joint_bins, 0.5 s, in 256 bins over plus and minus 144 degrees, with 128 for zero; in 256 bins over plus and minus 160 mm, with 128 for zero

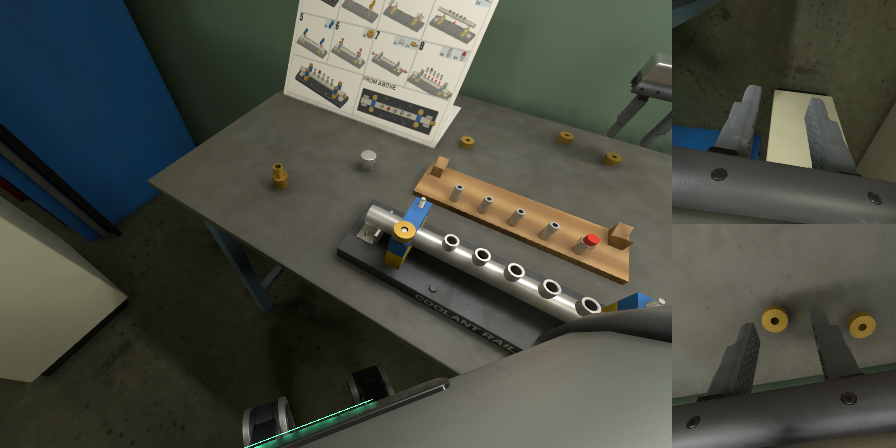R joints 97 78 -98 46 -88 90 -163, 365 -679 75, 0 0 -100, 76 65 0, 43. L joints 110 73 -83 116 -78 110 -101, 362 332 216, 8 6 -99, -56 83 0, 37. Torso joints 324. Base. Head -17 54. Camera 110 -22 388, 57 -18 -80, -30 -95 0

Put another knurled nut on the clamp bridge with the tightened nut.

122 123 128 117 132 125 122 99 128 128 128 128 128 128 128 87 128 128 128 128 128 128
